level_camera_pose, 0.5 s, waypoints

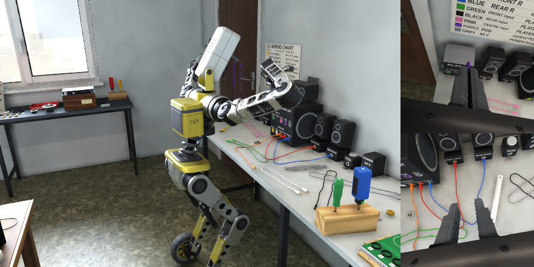R 411 359 1488, 51 82 25, 43 0 -90, 23. L 247 241 2260, 74 64 20, 26 0 -97, 2. Base. Camera 698, -1 33 95, 100 4 0
R603590622551582525543500410023 L562560815574564520526500403002 B500500500

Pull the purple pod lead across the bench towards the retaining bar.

L562560815574564520526500403000
